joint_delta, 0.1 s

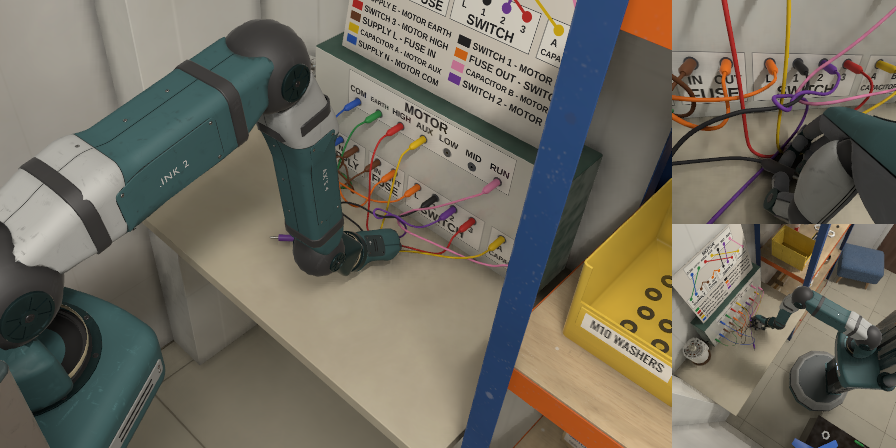R joints 24 74 99 -42 50, 615 -212 797, 52 27 -81, 47 -88 0, 0, tips 18 35 105, 19 56 107, 6 44 72. Torso joints 759. Base. Camera -256 -394 1717, 69 19 -70, 28 -96 1

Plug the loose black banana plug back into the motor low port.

R500502498501501499t500505498i500494497m500500498 B500500500
